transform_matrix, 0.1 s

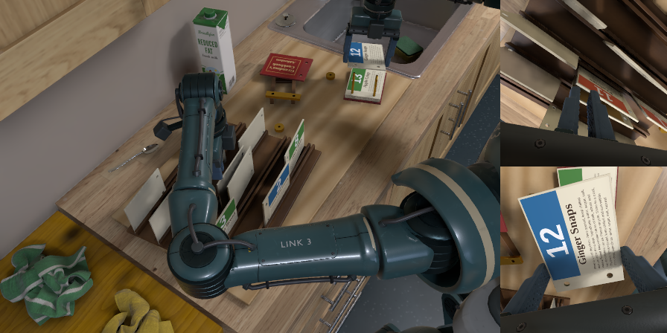R 583 -51 136, -4 15 -99, -54 -84 -10, 89. L 429 409 144, 0 0 -100, 86 -50 0, 11. Base. Camera -187 559 878, 61 -22 -76, -43 -90 -8
right matrix: 0.841 -0.539 -0.042 0.583 -0.528 -0.836 0.148 -0.051 -0.115 -0.102 -0.988 0.136; gripper: 0.089
left matrix: 0.504 0.863 0.004 0.429 0.863 -0.504 0.003 0.409 0.005 0.002 -1.000 0.144; gripper: 0.011
base: 0.000 0.000 0.000

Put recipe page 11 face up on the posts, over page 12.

right matrix: 0.777 -0.629 -0.015 0.595 -0.628 -0.777 0.047 -0.064 -0.041 -0.027 -0.999 0.123; gripper: 0.083
left matrix: 0.084 0.996 0.007 0.429 0.996 -0.084 -0.003 0.408 -0.003 0.007 -1.000 0.144
